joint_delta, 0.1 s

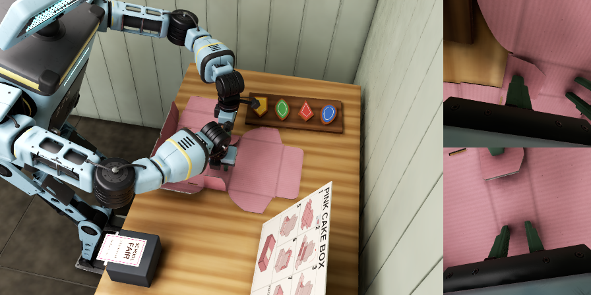R joints 103 16 -91 71 89 -68 -36, 576 -28 17, 1 27 -96, 100 -1 0, 30. L joints 100 22 -82 75 78 -83 52, 576 104 27, -1 -9 -100, -1 -100 9, 0. Torso joints 410. Base. Camera 759 -856 1118, -13 63 -77, 98 20 -1

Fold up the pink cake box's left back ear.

R492496495490495507494501 L500490490491486495504501 B500500500
